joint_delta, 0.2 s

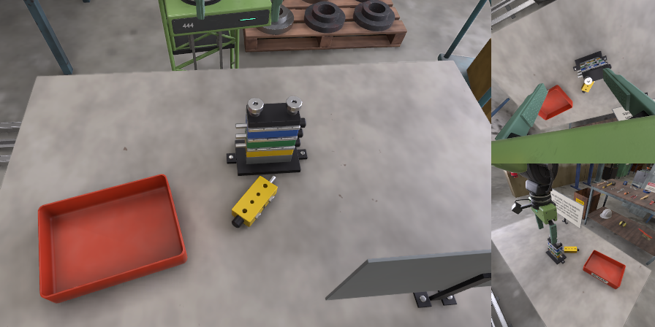R joints 1 15 98 0 66 12, 727 -9 308, 0 -1 -100, 22 98 -1, 104. Torso joints 631. Base. Camera 1205 -108 638, -52 13 -85, 21 98 3

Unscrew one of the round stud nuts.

R456512478500510613500 B500500500
